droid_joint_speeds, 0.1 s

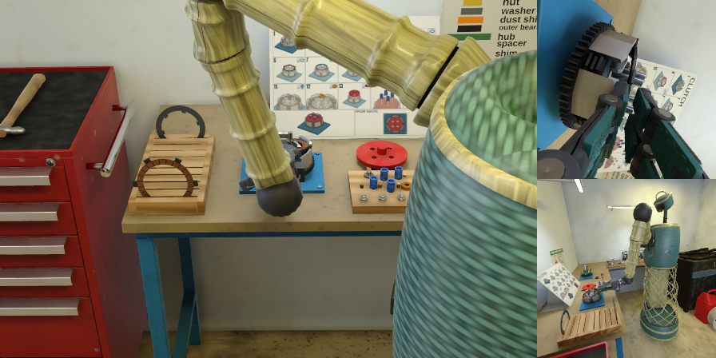R joints 114 6 -19 124 53 71 -74, 560 -619 95, 30 -93 -19, 6 -18 98, 9. Torso joints 726. Base. Camera 103 688 895, 30 -80 -53, -94 -34 -3

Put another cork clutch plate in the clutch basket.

[-0.02, -0.04, 0.06, 0.06, 0.06, 0.05, 0.04, 0.91, 0.000, 0.000, 0.000, 0.00]
